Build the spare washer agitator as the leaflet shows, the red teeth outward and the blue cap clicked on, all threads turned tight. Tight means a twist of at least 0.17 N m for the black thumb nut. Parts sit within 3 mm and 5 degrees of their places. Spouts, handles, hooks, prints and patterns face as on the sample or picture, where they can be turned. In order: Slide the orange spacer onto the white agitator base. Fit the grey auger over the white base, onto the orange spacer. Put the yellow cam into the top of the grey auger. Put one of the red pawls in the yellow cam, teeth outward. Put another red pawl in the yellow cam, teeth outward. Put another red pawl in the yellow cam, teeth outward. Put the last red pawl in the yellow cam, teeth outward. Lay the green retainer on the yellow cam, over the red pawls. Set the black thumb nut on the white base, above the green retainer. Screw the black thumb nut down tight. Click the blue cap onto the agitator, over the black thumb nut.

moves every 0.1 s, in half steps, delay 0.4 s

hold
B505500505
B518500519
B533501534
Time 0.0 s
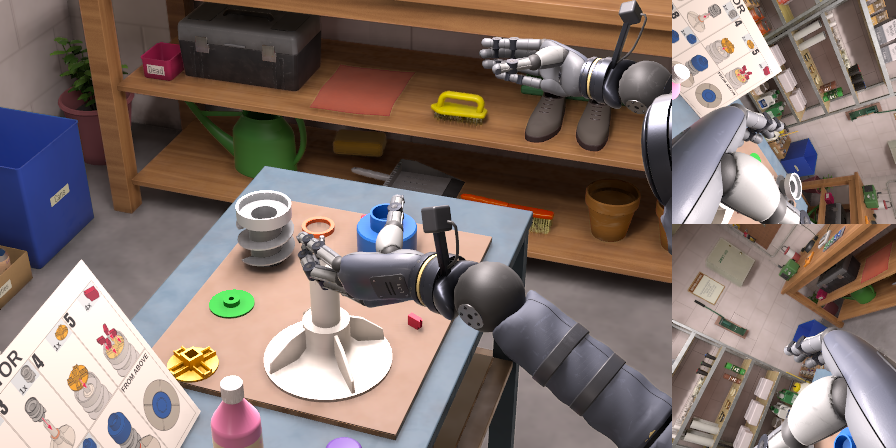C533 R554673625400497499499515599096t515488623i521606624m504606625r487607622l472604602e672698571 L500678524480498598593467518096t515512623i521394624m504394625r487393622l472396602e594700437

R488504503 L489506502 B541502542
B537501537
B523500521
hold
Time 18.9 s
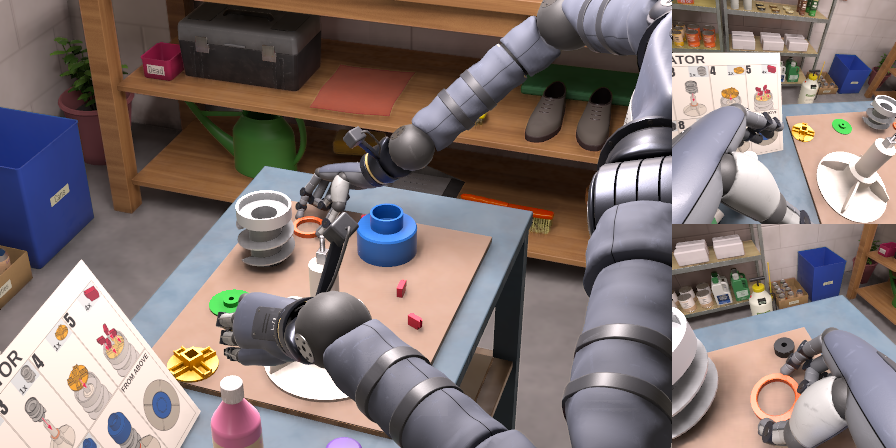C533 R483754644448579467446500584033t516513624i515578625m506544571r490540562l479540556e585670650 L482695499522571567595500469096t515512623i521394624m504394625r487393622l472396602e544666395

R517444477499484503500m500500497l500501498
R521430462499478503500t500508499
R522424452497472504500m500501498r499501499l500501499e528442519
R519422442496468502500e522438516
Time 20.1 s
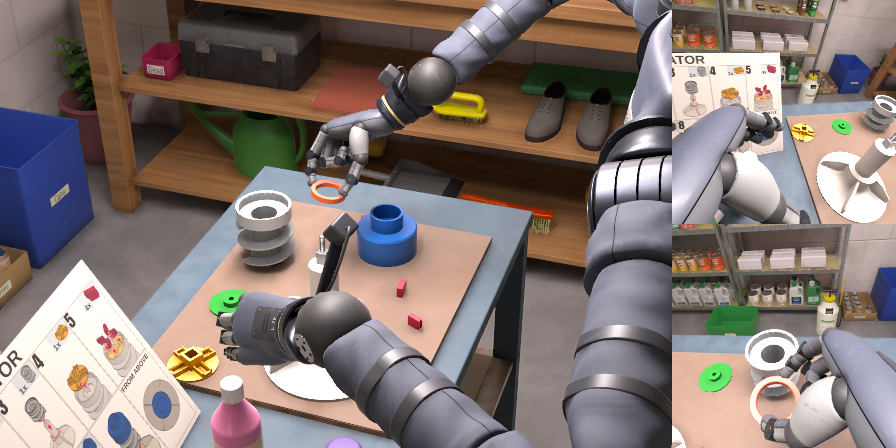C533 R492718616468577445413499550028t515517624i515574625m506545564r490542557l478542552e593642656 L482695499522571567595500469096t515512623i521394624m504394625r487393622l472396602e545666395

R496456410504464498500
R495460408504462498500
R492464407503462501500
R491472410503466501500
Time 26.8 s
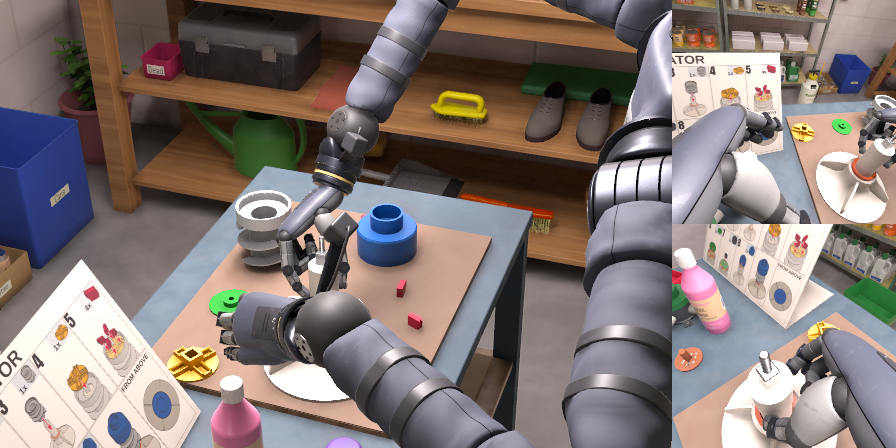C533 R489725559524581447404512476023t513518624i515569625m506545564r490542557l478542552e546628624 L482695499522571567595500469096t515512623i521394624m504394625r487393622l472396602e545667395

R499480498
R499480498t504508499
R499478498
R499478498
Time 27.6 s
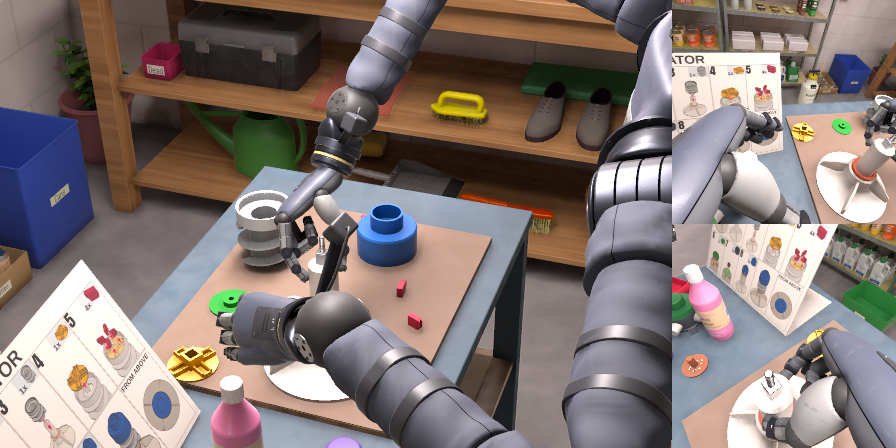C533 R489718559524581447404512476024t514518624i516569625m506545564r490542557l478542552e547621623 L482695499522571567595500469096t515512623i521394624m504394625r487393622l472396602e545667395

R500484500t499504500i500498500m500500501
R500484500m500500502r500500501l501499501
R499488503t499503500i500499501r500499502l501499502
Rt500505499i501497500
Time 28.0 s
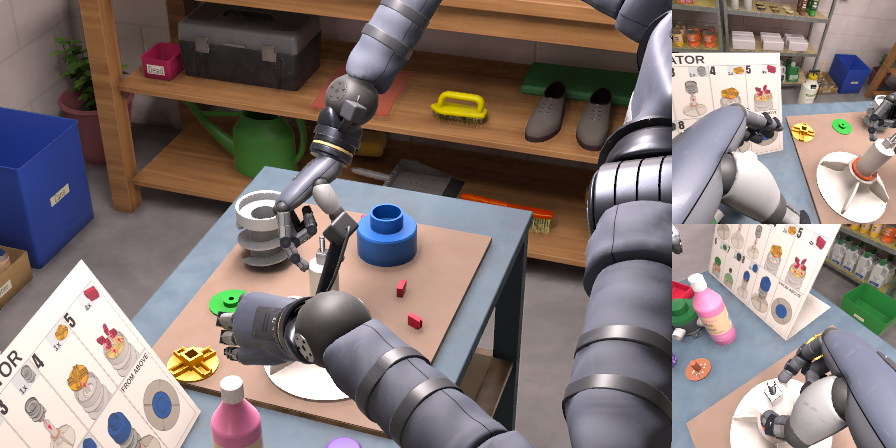C533 R489713559524581447404512476016t517524624i516566624m506545564r490542557l478542552e548617622 L482695499522571567595500470096t515512623i521394624m504394625r487393622l472396602e545667395

R500498500t500507499i500495499r500500501
Rt500507499i500495499m500500499r500501499l500500499
Rt500507499i500496499r500501498
R500500500l500501498
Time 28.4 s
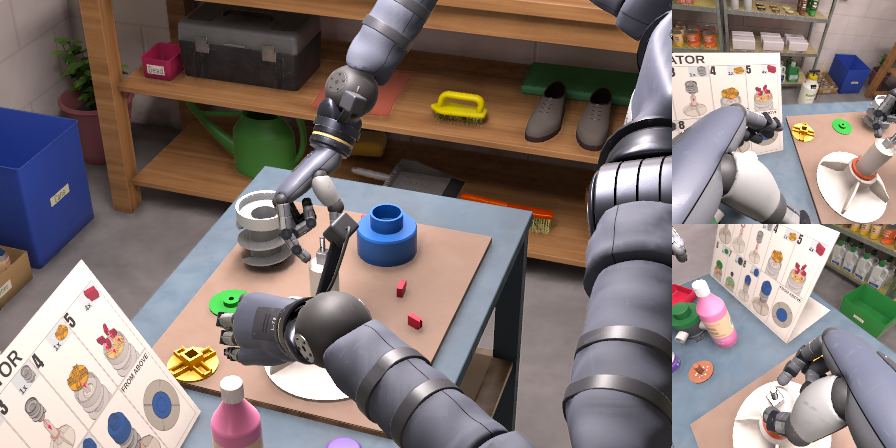C533 R489710559524581447404512475015t515525624i516565624m506545565r490542558l479541553e549615622 L482695499522571567595500470096t515512623i521394624m504394625r487393622l472396602e545667395

Rt500508499i500498500m500500499
Rt501508499i500498500
hold
hold
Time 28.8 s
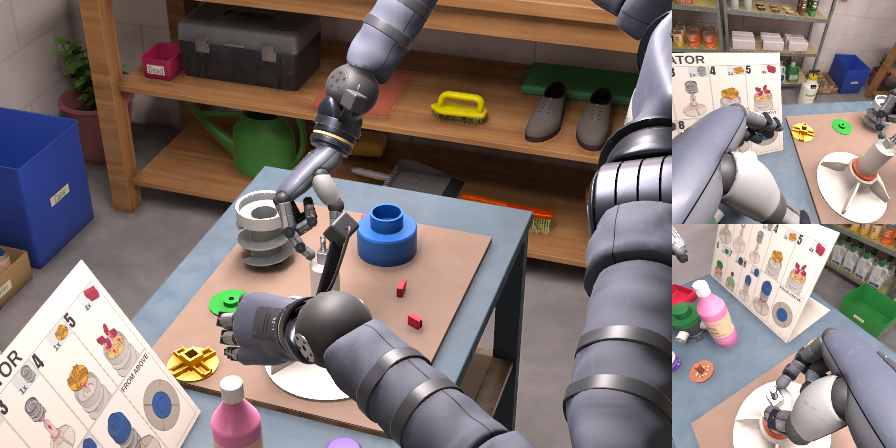C533 R489710559524581447404512475011t515526624i516559624m507544564r490542558l478541552e549614622 L482695499522571567595500469096t515512623i521394624m504394625r487393622l472396602e545667395

hold
Rt501503499i500504501m500500501r500500501l500499501
Rt500489501i499519503m500498504r500499502
Rt500476500i498532502m500500506r500498507l501497505
Rt500475499i499530500m500500505r500499504l501498506
Rm500500506
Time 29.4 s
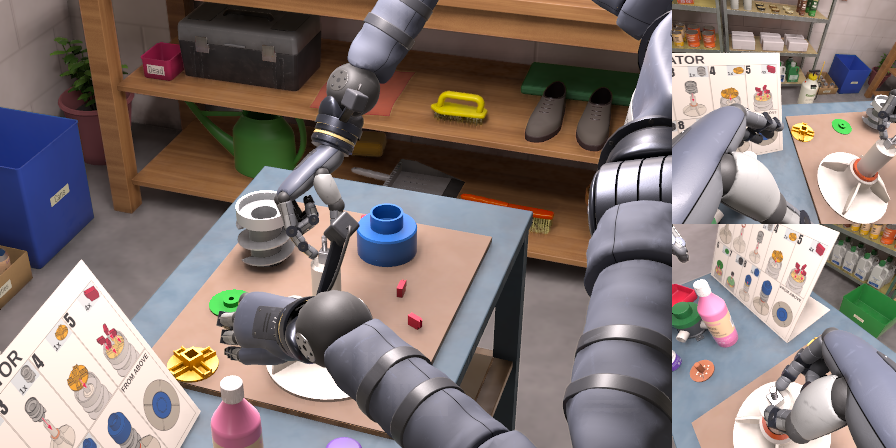C533 R489710559524581447404512475010t515526625i516558624m507544563r490542557l478542551e549614622 L482695499522571567595500469096t515512623i521394624m504394625r487393622l472396602e545667395

Rt500493499m500500505r500500502l500500503
hold
Rl500500502
R500496500r500500502
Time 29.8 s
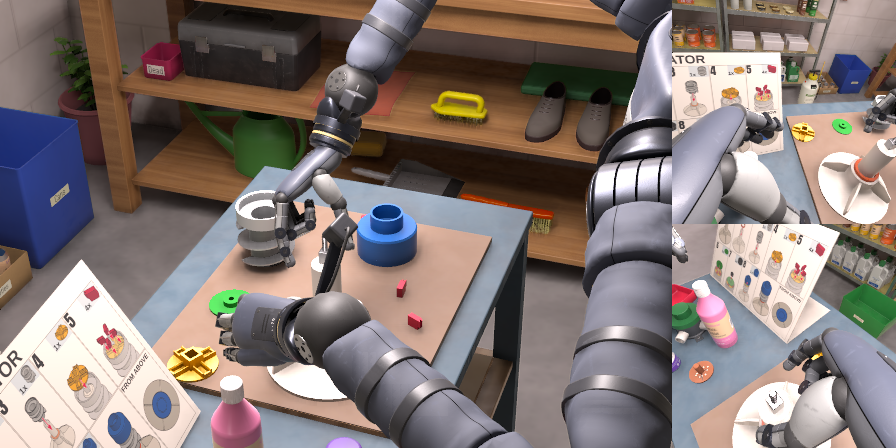C533 R489710559524581447404512476049t515504625i514590626m507544569r490541562l479539557e549614622 L482695499522571567595500470096t515512623i521394624m504394625r487393622l472396602e545667395

R499492503
R498484505
R497476511e511484503
R492474523501504502500e517484511
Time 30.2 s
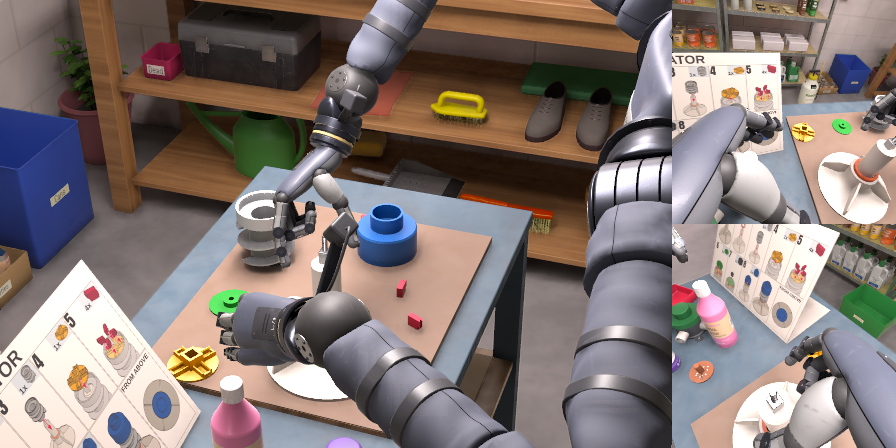C533 R489710559524581447404512476054t515500624i515594625m507544574r490541565l479539560e549614622 L482695499522571567595500470096t515512623i521394624m504394625r487393622l472396602e545667395

R485480540505508504500e519492519
R478496561507510505500e519506528
R472508580507510505500e520520534
R468518594507510505500e519528535
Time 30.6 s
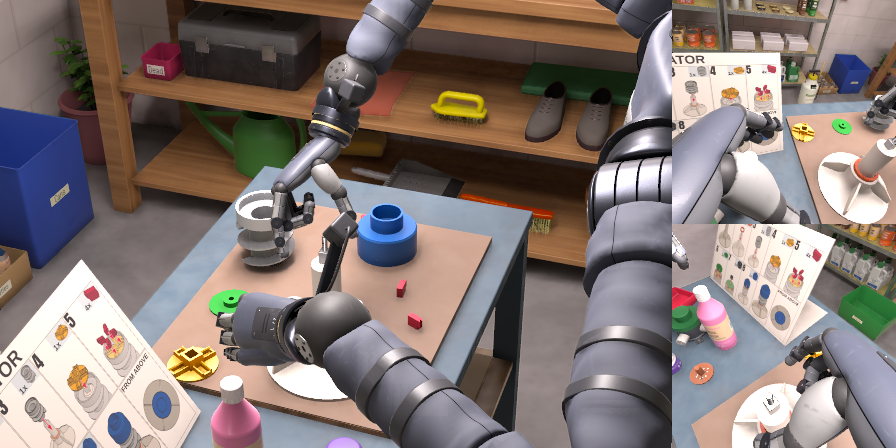C533 R488706560524581447404512476054t515500624i515594625m507544574r490541566l479539560e550612622 L482695499522571567595500469096t515512623i521394624m504394625r487393622l472396602e545667395

R466522599507510505500e515532533
R466524599508510507500e510534528
R468528598507508505500e508536523
R466530599509508504500e502540517
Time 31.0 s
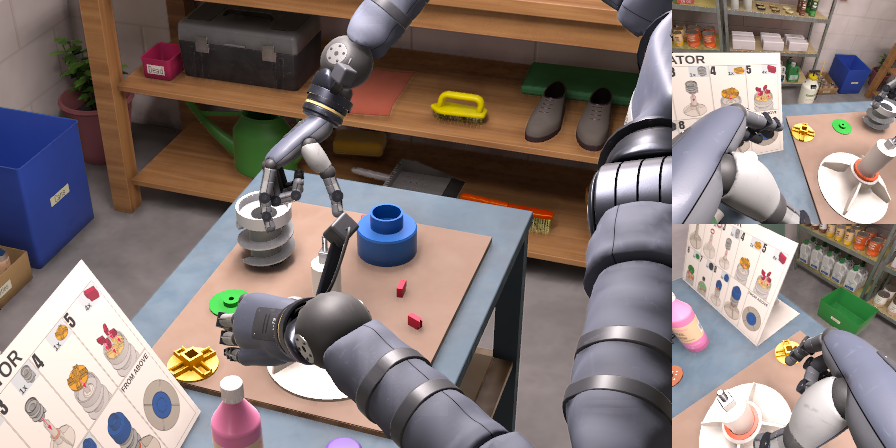C533 R483706575517584449402510483054t515500624i515594625m507544574r490541566l479539560e554613627 L482695499522571567595500470096t515512623i521394624m504394625r487393622l472396602e545667395

R465530597509508504500
R468530594507508505500
R470530588507508505500e502556517
R474528575507506505500e504558516
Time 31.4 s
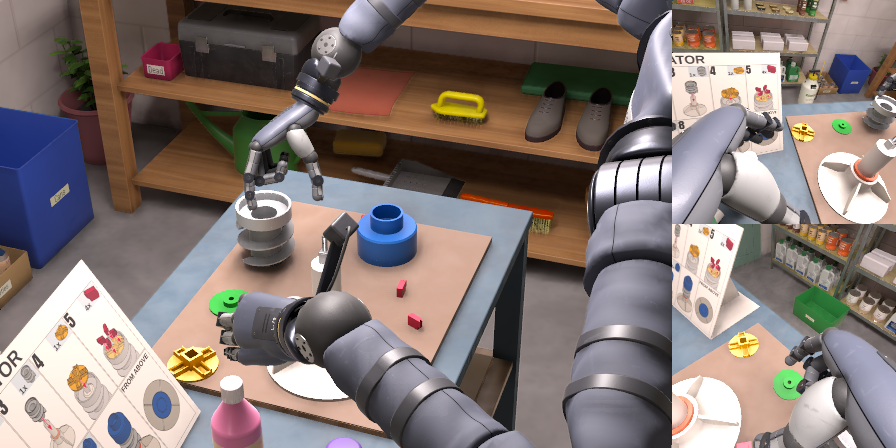C533 R474712599510588453401506491054t515500624i515594625m507544574r490541566l479539560e557623634 L482695499521571567595500470096t515512623i521394624m504394625r487393622l472396602e545667395

R479526563505506506500
R487520543503506505500
R492514523502504504500
R496506509
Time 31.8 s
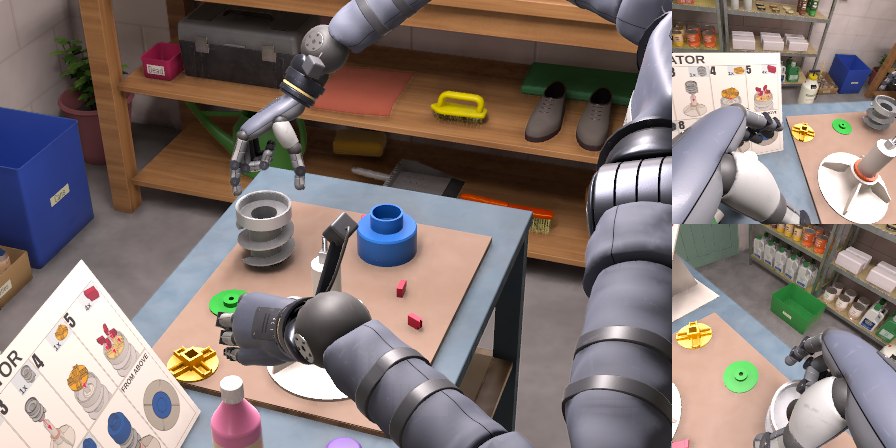C533 R468719617504590458400503497054t515500624i515594625m507544574r490541566l479539560e557634637 L482695499522571567595500470096t515512623i521394624m504394625r487393622l472396602e545667395

R499502503501502502500
hold
R500500500
hold
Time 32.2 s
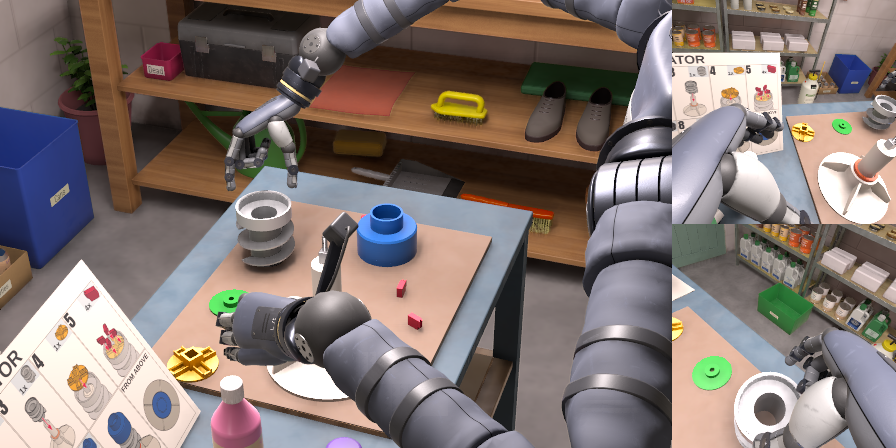C533 R465722624501591459400501499054t515500624i515594625m507544574r490541566l479539560e557639638 L482695499522571567595500470096t515512623i521394624m504394625r487393622l472396602e545667395

Rt500499500i501501500m499500502
Rt500496500i503505500m499502516
Rt500492500i506509500m498515537
Rt500490499i506508500m499547547
Ri506506499m501558533
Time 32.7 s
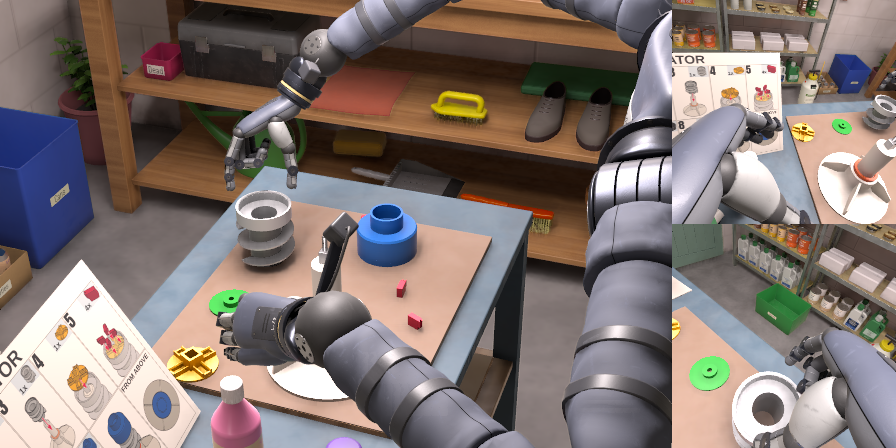C533 R465722624500591459400500500054t515500624i515594625m507544574r490541566l479539560e557639638 L482695499522571567595500469096t515512623i521394624m504394625r487393622l472396602e545667395

Rm502542514
Rm502523501
hold
hold
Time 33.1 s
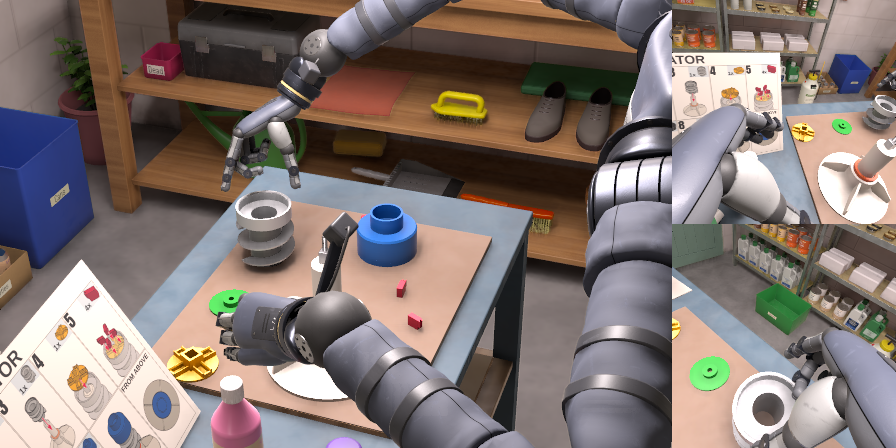C533 R465722624500591459400500500074t515492624i520603625m504559612r490541566l479539560e557639638 L482695499522571567595500469096t515512623i521394624m504394625r487393622l472396602e545667395

R500506500t500502501i500499501m500498500
R500512500i500499500
R501522497
R501530497
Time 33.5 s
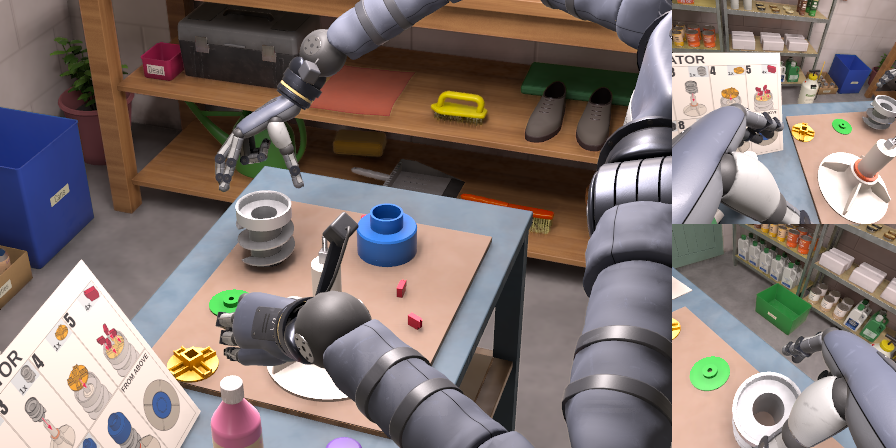C533 R465722624500591459400500500096t515488623i524604625m507605626r490541566l479539560e557639638 L482695499522571567595500469096t515512623i521394624m504394625r487393622l472396602e545667395

R503536496
R501532497
R500524496
R501516497
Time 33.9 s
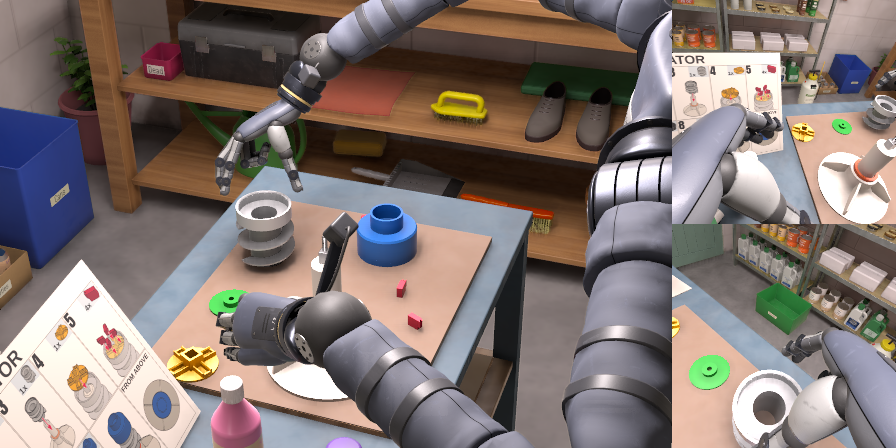C533 R465726624500591459400500500096t515491624i524603625m507603626r490541566l479539560e556642638 L482695499522571567595500470096t515512623i521394624m504394625r487393622l472396602e545667395

R501510497
R500506500
hold
hold
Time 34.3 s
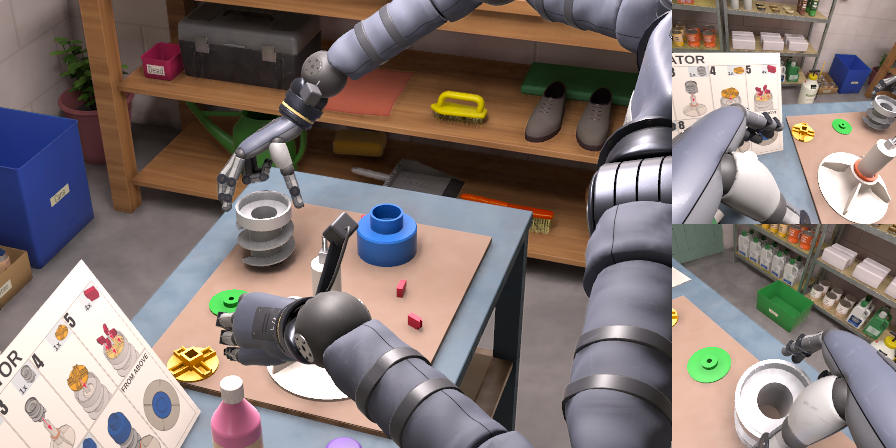C533 R465732623500591459400500500096t515491624i524603625m507603626r490541566l479539560e556647637 L482695499522571567595500470096t515512623i521394624m504394625r487393622l472396602e545667395

hold
R502500499t500506501i500493501m500496500
hold
Rt500505500i500495500m500496499
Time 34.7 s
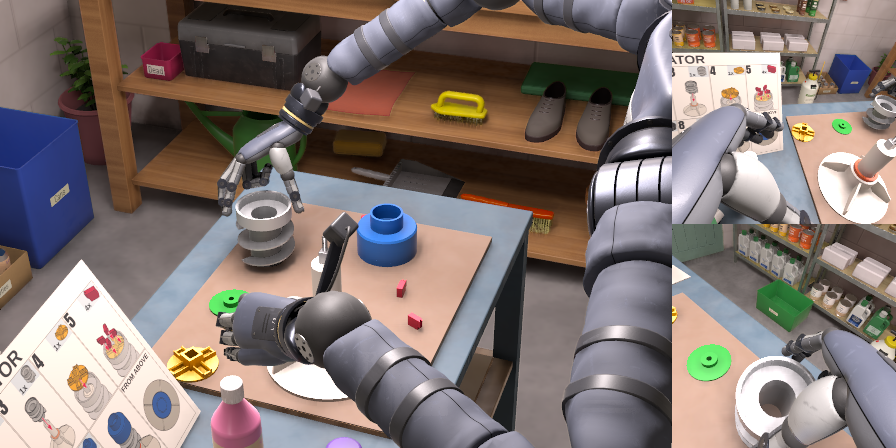C533 R465733623500591459400500500096t515491624i524603625m507603626r490541566l479539560e556647637 L482695499522571567595500469096t515512623i521394624m504394625r487393622l472396602e545667395

Rt500499500i500497500m500496500
Ri500502500m500495500
Rt500498500m500495500
Rm500495500
R500500500t500501500m500499500
Rt500509502i500496501m500497500r500500499l500500499
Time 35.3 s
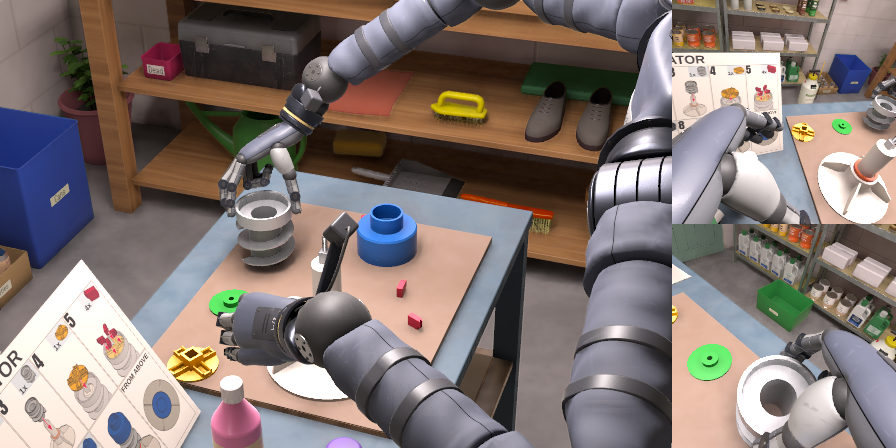C533 R466733623500591459400500500087t515495624i524596626m506598625r490541566l479539560e556647637 L482695499522571567595500469096t515512623i521394624m504394625r487393622l472396602e545667395

Rt500517503i500492501m500493500r500500497l501500497
Rt500522502i500490501m500490499
Rt500519502m500489500r500500497l501501497
R500498500i499492501m500488500r500500497l501500497
R500494500m500487499
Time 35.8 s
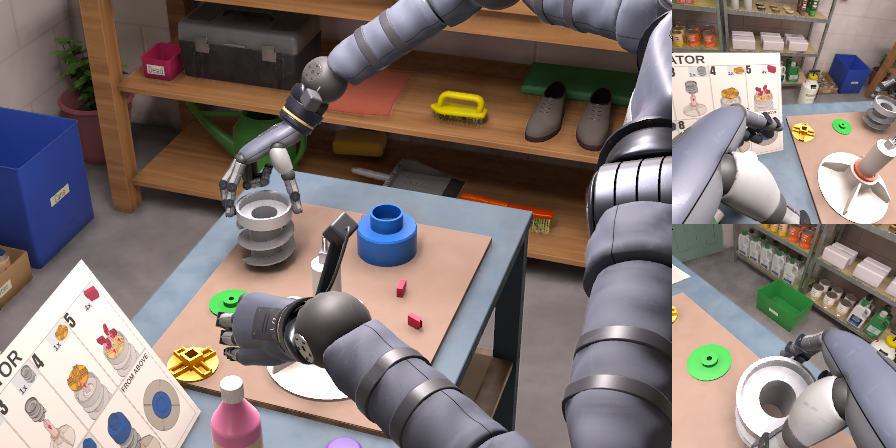C533 R465733623500591459400500500087t515494625i524598626m506594625r490541565l479539560e556647637 L482695499522571567595500470096t515512623i521394624m504394625r487393622l472396602e545667395

R502484499500498500500r500500497l500500498
R503468496l500500498
R507450487503496501500m500488499r500501497l500500498
R512430476503492501500
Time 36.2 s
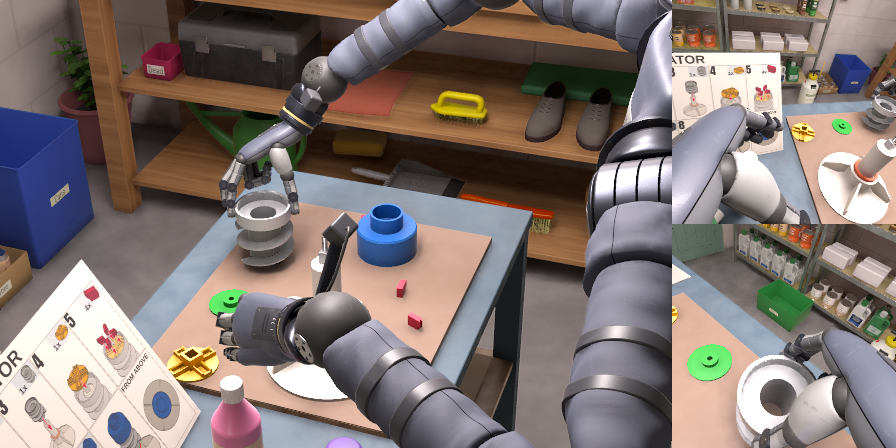C533 R465733623500591459400500500082t515498625i524595626m506595626r490541561l479539555e556647637 L482695499522571567595500470096t515512623i521394624m504394625r487393622l472396602e545667395

R516416462503490501500l500501498
R521408453503488501500r499501499
R525408444502484499500
R527412439502484499500
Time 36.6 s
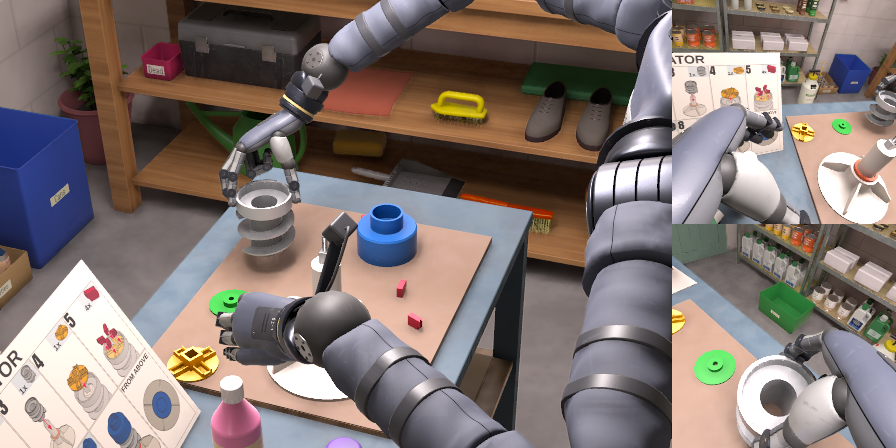C533 R467724620501592460400500497082t515498625i524595626m506594625r491541558l479539553e557638638 L482695499522571567595500469096t515512623i521394624m504394625r487393622l472396602e545667395

R527418431502484499500r500501499l500501500
R529422426502482499500
R531428421502482499500
R531434418500482500500
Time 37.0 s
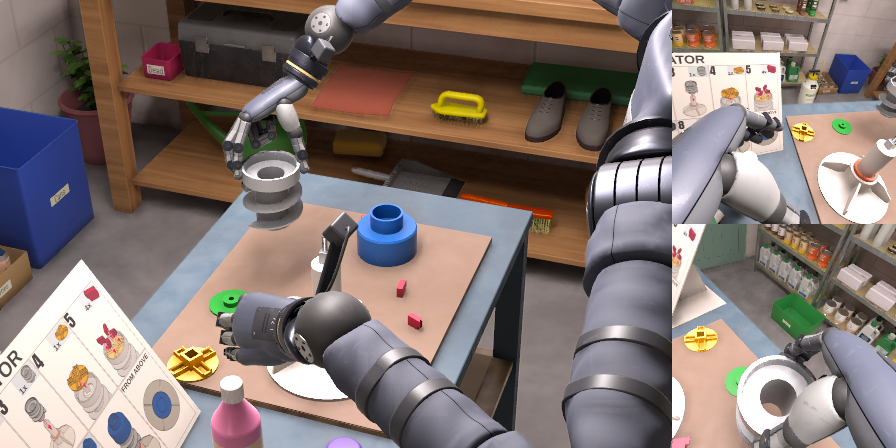C533 R472705609505593462401500487082t515498625i524595626m506594625r490542557l479540552e561621637 L482695499522571567595500469096t515512623i521394624m504394625r487393622l472396602e545667395

R532440415500482500500
R532444411499482498500
R532452411497484499500
R530460412497484499500
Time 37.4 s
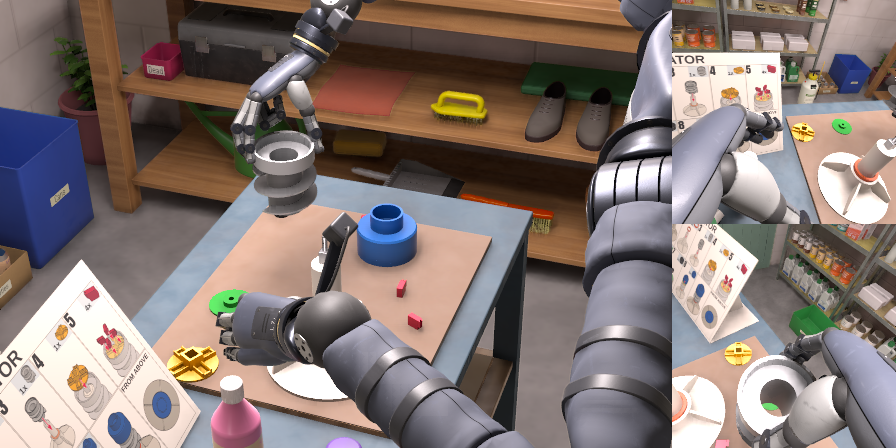C533 R478691594509593465403500476082t515498625i524595626m506594625r490543556l478541551e564609634 L482695499522571567595500469096t515512623i521394624m504394625r487393622l472396602e545667395

R528470420497486499500
R525480431497488499500
R519490442497490499500
R515500456496494497500
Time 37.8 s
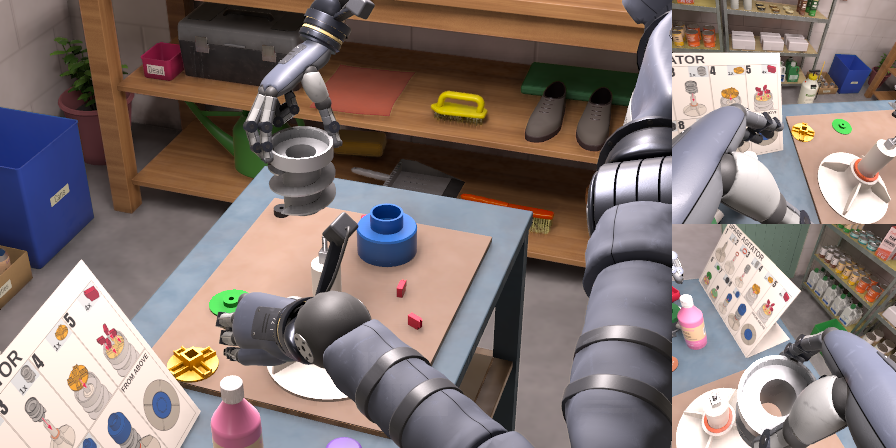C533 R486679573514593465407500462082t515498625i524595626m506594625r490543556l478541551e565597626 L482695499522571567595500469096t515512623i521394624m504394625r487393622l472396602e545667395

R509504470496496497500
R506508486497498499500
R503506494
hold
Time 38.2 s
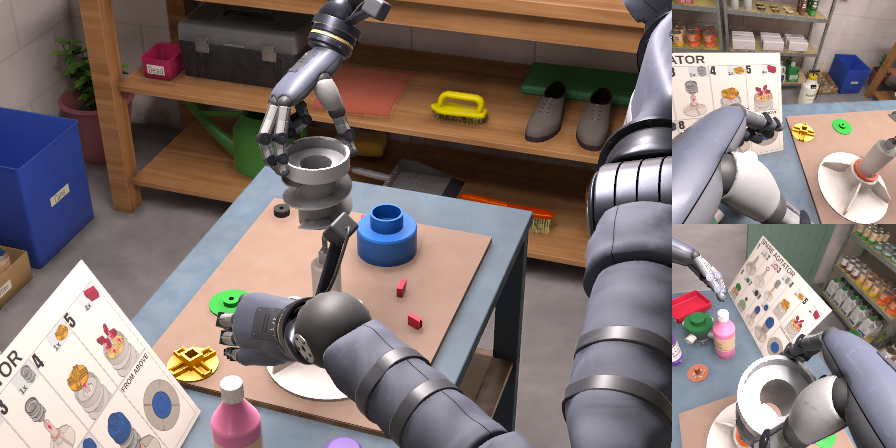C533 R490677560518592465410500456082t515498625i524595626m506594625r490543556l478541551e564594622 L482695499522571567595500469096t515512623i521394624m504394625r487393622l472396602e545667395

hold
hold
R500500500
R501504502
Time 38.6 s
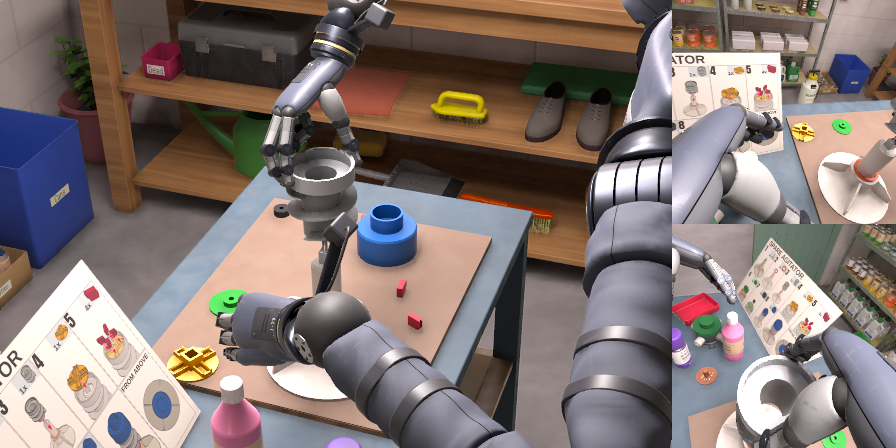C533 R491678558518592464411500455082t515498625i524595626m506594625r490543556l478541551e563595622 L482695499522571567595500469096t515512623i521394624m504394625r487393622l472396602e545667395

R501514502
R501526502
R500536500
R502544499
R500542500
